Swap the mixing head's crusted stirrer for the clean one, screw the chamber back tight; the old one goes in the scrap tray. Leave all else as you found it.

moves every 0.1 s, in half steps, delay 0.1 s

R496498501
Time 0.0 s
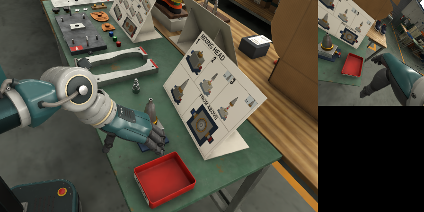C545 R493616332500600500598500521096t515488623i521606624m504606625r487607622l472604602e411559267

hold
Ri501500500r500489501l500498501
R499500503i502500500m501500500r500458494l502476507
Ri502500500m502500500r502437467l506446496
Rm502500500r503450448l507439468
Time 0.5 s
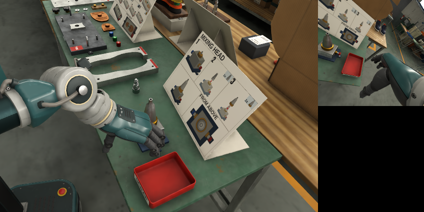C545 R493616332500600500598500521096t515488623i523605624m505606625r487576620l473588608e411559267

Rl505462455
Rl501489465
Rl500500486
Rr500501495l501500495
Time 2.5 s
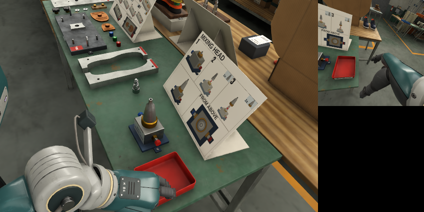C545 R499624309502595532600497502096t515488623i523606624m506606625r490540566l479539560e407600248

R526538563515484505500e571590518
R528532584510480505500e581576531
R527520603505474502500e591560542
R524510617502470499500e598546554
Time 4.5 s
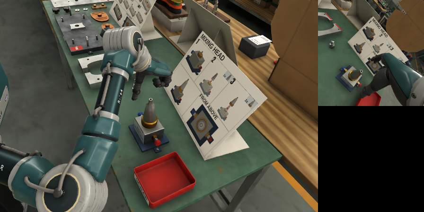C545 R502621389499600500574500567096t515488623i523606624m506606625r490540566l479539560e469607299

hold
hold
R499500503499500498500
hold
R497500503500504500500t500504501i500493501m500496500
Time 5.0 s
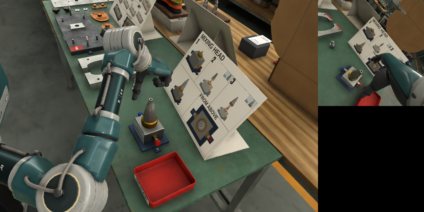C545 R502621389500600500574500567096t515488623i523606624m506606625r490540566l479539560e469606299

R497500503500512500500t500509501i500488501m500491500
R497502503499524498500t500511501i501486501m500488500
R498504505499542498500t500513500i501488500m500488500
R498506507499562498500t500512500i500490500m500488500
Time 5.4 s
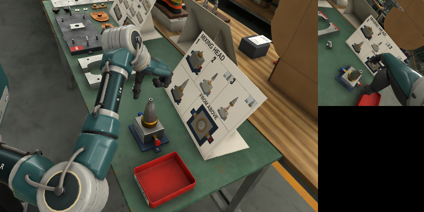C545 R503621390500600500580500560084t515496624i523593626m506598625r490540566l479539560e469606300

R499508509500576500500t500506500i500496500m500490500
R499508509500584500500t500506500i500497500m500495500e512464560
R497508510500588500500i500499500m501500500e505438558
R497508510497590499500t500513500i499494500m500496500r500500498l500500498e496410562
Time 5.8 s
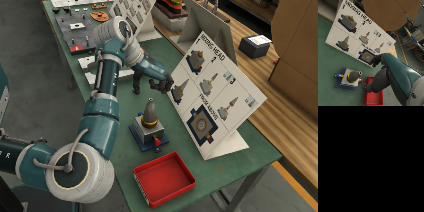C545 R503623391500600500599500516063t515507624i524585626m506585625r490540566l479539560e472601308

R499508509497590499500t500501500i500499500m500498500r500500499l500500499e488402569
R499508509500590500500r500500501e482406576
R499508509500590500500r500500501l500500501e475416580
R499506509500590500500e471424586
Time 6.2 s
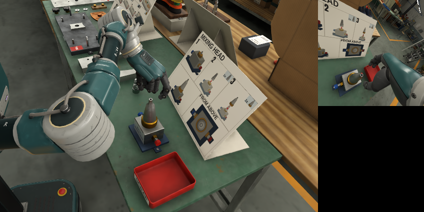C545 R503625392500600500589500455055t515512624i524582626m506583625r490540566l479539559e470583321

R500506511499590498500e467436592
R500506511499586498500e466448590
R499508509500578500500e472470582
R498506507500566500500e483492562
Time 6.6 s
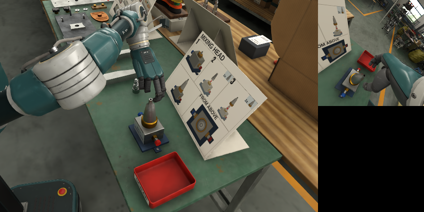C545 R503627394501600500546499411058t515510624i524583626m506583625r490540566l479539560e463569339

R498504505500546500500e491502544
R497502503500528500500e492498529
R498500501500514500500
hold
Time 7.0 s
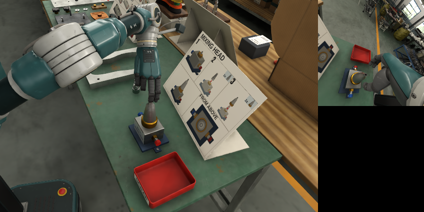C545 R504628395500600500512500401058t515510624i524583626m506583625r490540566l479539560e461567349

R498500501
hold
hold
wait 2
R494498502
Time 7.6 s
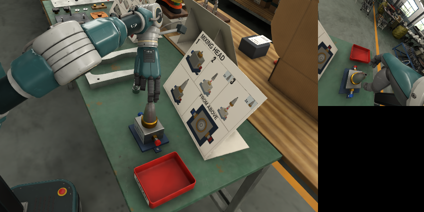C545 R504628395500600500510499400058t515510624i524583626m506583625r490540566l479539560e460567349

hold
hold
hold
R498510501t500501500
R498524501503500501500t500509500i500496500m500496500r500500499l500500499
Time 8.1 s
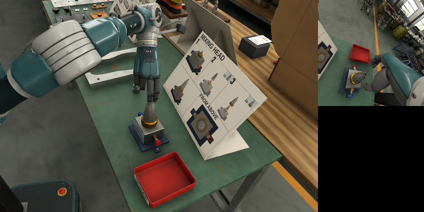C545 R503628395500600500510499400058t515510624i524583626m506583625r490540566l479539560e460567349

R498546501t500503500i500498500m500498500r499500500l501500500
R497560499t500508499i500496499m500496499r500500499l500500499
R497572499t501519497i499490499m500490498r500500497l500501498
R499572498t500502500i500498500m500498500r500500501l500500501e515530505
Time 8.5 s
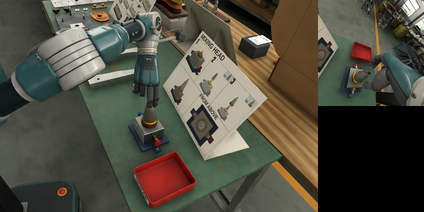C545 R503636395500600501510501400049t515516624i524580625m506580625r490540566l479539559e463571349

R498564501t500494501r500500501
R498552501t499494501i500499500m500499501
R498536501t500498500i500491500m500491500
R498524501t500504500i500498500m500499500
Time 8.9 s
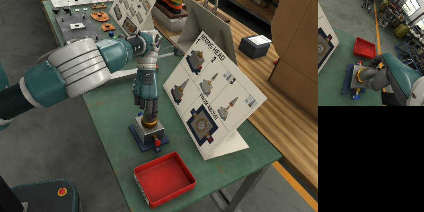C545 R503650394500600501510501400042t515519624i523575625m506575625r490540566l479539560e466577349

R496510501t501518497i499494499m500494498r500500498l500500498
Rt503533490i498487496m500488495r500500497l501500497
Rt504541483i498480494m499481492r500500497
Rt504539484i498479494m499481493r500500497l501501497
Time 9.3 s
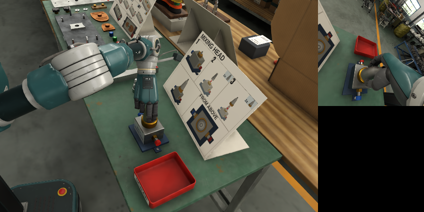C545 R503652394500600501510501400035t515523624i523573625m506574625r490540564l479539558e466578350

Rt505540483i498478493m499478492r500500497
Ri497478494r500500497l501500498
Rr500500497l500500498
hold
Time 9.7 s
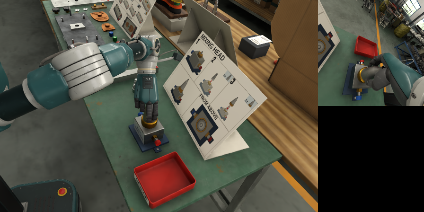C545 R504652394500600501510501401033t515524624i525572625m506574625r490540561l479540555e466578350

R496502501500500500500r500501497l500500498
hold
Rl500501498
R496502500500490500500
R496502500500474500500r499501499
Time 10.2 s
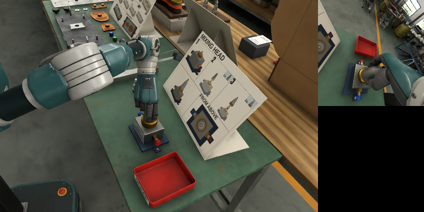C545 R504652394500600501510501401034t514524624i524572625m505574625r490541557l479540552e466578350

R496502501500462500500
R498502501500456500500m501479492r500502499l500501499
R498502501500454500500e495482481
R501502502500454500500t497539483
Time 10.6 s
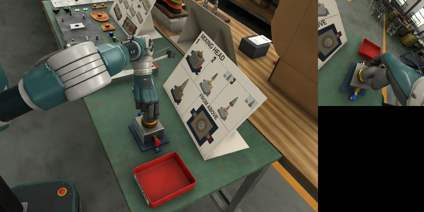C545 R503652394500600501532501405033t521524624i523572625m504572625r490542556l478541551e466575346

R501502504499452498500e506500466
R501502504500452500500t492539483m501482493
R499502503500452500500
R499502503500452500500t490539483e509510456
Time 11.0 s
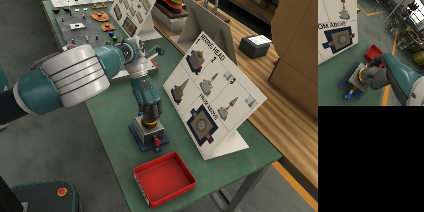C545 R503652394500600500559500420031t524525624i522571625m504571624r490543556l478542551e466574340

R496502501502462499500e513520456
R496502501502478499500
Rt491539483i499480494
hold
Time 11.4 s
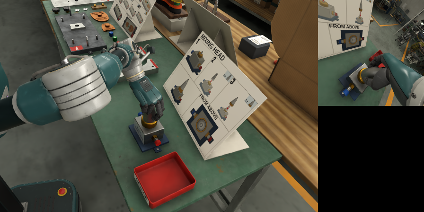C545 R503652395500600501577500436032t519524624i523570625m505572625r490543556l478542551e467576334

R497502497
R496502495498496501500t498534486i498484495m500482494
R496502495498474501500t498530489i499487496m500484495
R496502495500448500500t498527491i499490497m500486496
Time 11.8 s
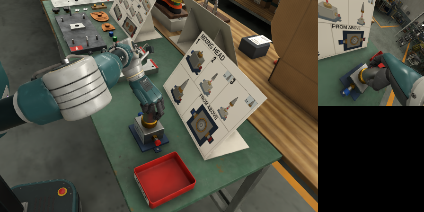C545 R504652396501600500579500439032t512524624i524569625m506574625r490543556l478542551e467575333

R497502493501414502500t499525492i499491498m500485496
R497502493500388500500t500525492i498492498e493508393
R500502494500374500500t501527492i498491498e489518382
R500502494500374500500t501530490i498490497m499485495
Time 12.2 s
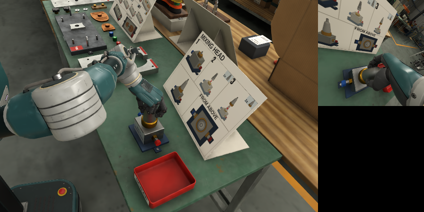C545 R503652396500600501599500486033t511523624i524568625m507573625r490543556l478542551e467576320

R502502493499388498500t502533489i498489497m499484495e484524410
R504502494501406497500
R505502496499416498500t501535487i498488497m499483495e493524453
R505502496500420500500
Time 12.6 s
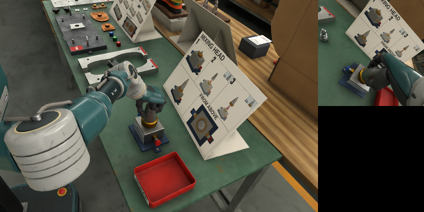C545 R502652395500600500580500560033t513522624i524568625m507572625r490543556l478542551e464580302

R506502498502422499500
R506502498502422499500e516588475
R506502500501418497500e526620490
R506502500501410497500t501534488i498489497m499485495e527630509
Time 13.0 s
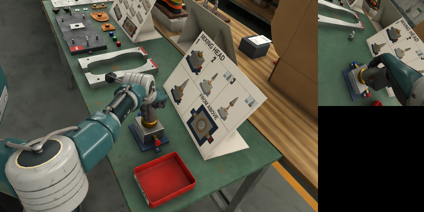C545 R502652395500600500538500592033t514522624i524568625m507572625r490543556l478542551e465590296

R506502500502402499500t500532489i499490497m499486495e530622540
R507502502500390500500
R505502502500382500500
R504502505502394499500t497530490
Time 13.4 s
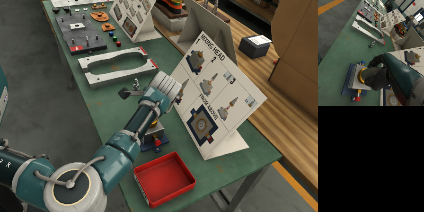C545 R502652394500600500473500596033t516523624i524569625m507572625r490543556l478542551e471612303

R502500506502418499500t497525493i498491498m499489497e518498579
R502500506502452499500t498510498i499497499m500496499
Rt500499500i500501500m500501500
R500498506t499499500i500501500
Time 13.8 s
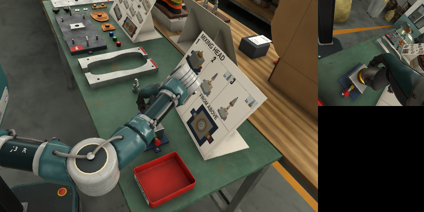C545 R503652394500600500425500566033t518522624i524570625m506572625r490543556l478542551e475613317

R500498504500498500500t498498500i500501500m500502500
R497498503t498499500i500501500m500502500
Rt498496500i500504500m500505500r500500501l500500501
Rt497495500i499506500r500500503l500499504
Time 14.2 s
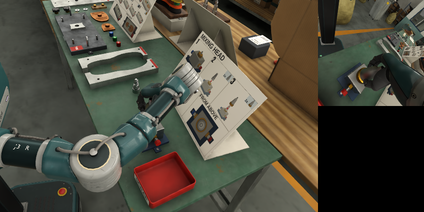C545 R503652395500600500423499564039t518519624i525572625m507574625r490543556l478542551e475613319

Ri499505500m500502500r500499504l501497504
Rt499499500i499502500r500498507l500499504
R497498499r499499504l500500502
Rt500501500r499501503l500500502
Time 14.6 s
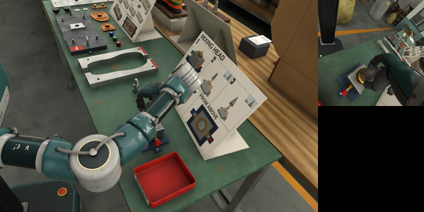C545 R503652395500600500423499564048t515514624i524578625m507578625r491541561l478539555e475613319

Rr500500502
Rr500500502l500500502
Rl501500502
Rr500499501
R498500501499512498500r500499501
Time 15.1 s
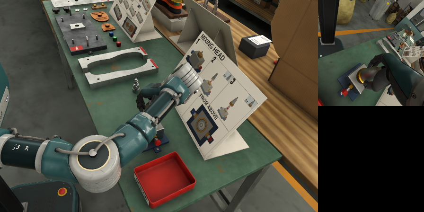C545 R503652394500600500423499564047t515515624i524578625m507578625r490541565l478540558e475613318

R499500503499536498500l500500501e494494464
R500500500499568498500
R500500500500600500500
R499502498500614500500e470480406
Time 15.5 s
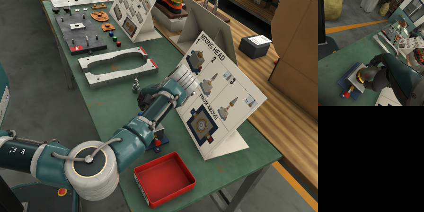C545 R503652394501600500441501581047t515515624i524578625m507578625r490540566l479539559e473612311

R498500501502610499500
R499500503502600499500e474454444
R500498504502592499500
R499500503502588499500
